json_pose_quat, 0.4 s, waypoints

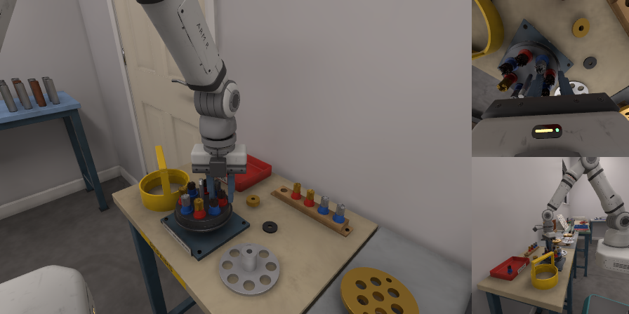R 456 231 886, 0 0 -100, 82 -58 0, 31. Base. Camera 227 -193 1243, 47 74 -47, 84 -54 -1
{"arm": {"position": [0.456, 0.231, 0.886], "rotation": [0.000, -0.888, -0.459, 0.000], "gripper": 0.031}, "base": [0.000, 0.000, 0.000]}

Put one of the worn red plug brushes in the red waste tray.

{"arm": {"gripper": 0.013}, "base": [0.001, 0.000, 0.000]}
